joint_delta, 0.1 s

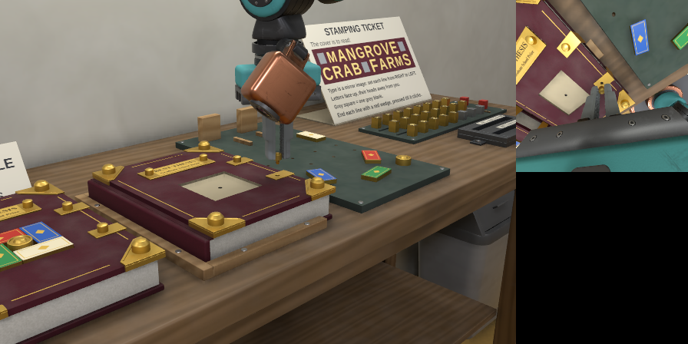R joints -13 0 105 0 75 -137, 633 134 75, 0 0 -100, -50 -87 0, 11. Base. Camera 78 704 315, 68 -65 -32, -69 -72 -1

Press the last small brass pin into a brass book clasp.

R500502513500485500490 B500500500
